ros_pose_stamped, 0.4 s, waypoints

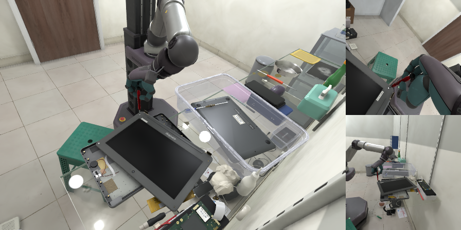R 468 -392 92, -4 -3 -100, -93 -36 5, 1, tips 17 34 107, 19 55 108, 7 45 63, -11 44 56, -22 42 51. Camera 878 -664 503, -48 53 -70, 65 75 12
pose: {position: {x: 0.4675, y: -0.3921, z: 0.0924}, orientation: {x: 0.825, y: -0.564, z: -0.011, w: 0.022}}
gripper: {position: 0.0007}
thumb: {thumb_x: 0.0173, thumb_y: 0.0343, thumb_z: 0.1066}
index: {index_x: 0.0187, index_y: 0.0548, index_z: 0.1077}
middle: {middle_x: 0.0067, middle_y: 0.0453, middle_z: 0.0629}
ring: {ring_x: -0.0106, ring_y: 0.0436, ring_z: 0.0560}
little: {little_x: -0.0221, little_y: 0.0422, little_z: 0.0513}

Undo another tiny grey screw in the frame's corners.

pose: {position: {x: 0.4672, y: -0.3920, z: 0.0898}, orientation: {x: 0.825, y: -0.565, z: -0.011, w: 0.022}}
gripper: {position: 0.0001}
thumb: {thumb_x: 0.0183, thumb_y: 0.0397, thumb_z: 0.1044}
index: {index_x: 0.0196, index_y: 0.0497, index_z: 0.1050}
middle: {middle_x: 0.0067, middle_y: 0.0454, middle_z: 0.0629}
ring: {ring_x: -0.0108, ring_y: 0.0437, ring_z: 0.0556}
little: {little_x: -0.0217, little_y: 0.0422, little_z: 0.0514}
